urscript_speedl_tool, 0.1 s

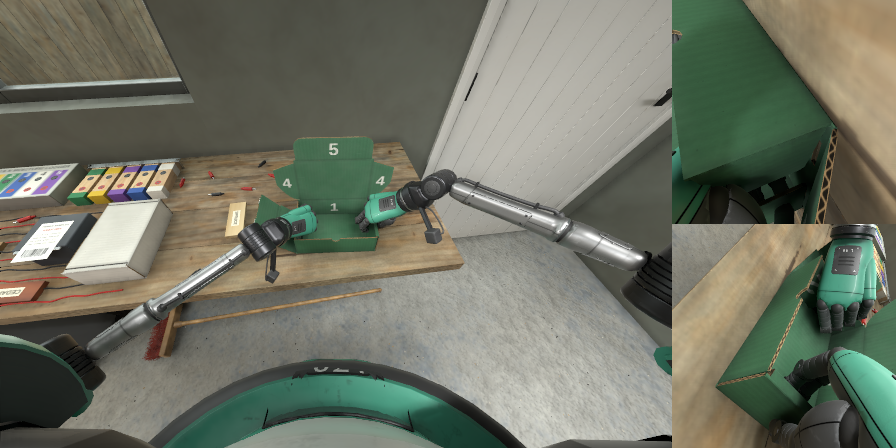R 110 500 380, 4 96 29, -100 4 0, 10, tips 16 46 123, 23 71 124, 6 71 124, -10 43 56, -22 42 51. L -106 515 426, -23 53 81, -97 -11 -20, 0, tips 16 -35 107, 20 -49 106, 7 -46 64, -10 -44 56, -22 -42 51. Base. Head 1 50. Camera 534, 0 79 62, 100 0 0

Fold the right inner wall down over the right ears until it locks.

speedl(in_tool([-0.001, -0.010, -0.007, -0.63, 0.01, -0.01]), a=5) # right
rq_move(255) # right
set_thumb([0.000, 0.000, 0.000]) # right
set_index([0.000, 0.000, 0.000]) # right
set_middle([0.000, 0.000, 0.000]) # right
set_ring([0.000, 0.000, 0.000]) # right
set_little([0.000, 0.000, 0.000]) # right
speedl(in_tool([0.000, 0.000, 0.000, 0.00, 0.00, 0.00]), a=5) # left
rq_move(255) # left
set_thumb([0.000, 0.000, 0.000]) # left
set_index([0.000, 0.000, 0.000]) # left
set_middle([0.000, 0.000, 0.000]) # left
set_ring([0.000, 0.000, 0.000]) # left
set_little([0.000, 0.000, 0.000]) # left
set_base([0.000, 0.000, 0.00])
set_head([0.00, 0.00])
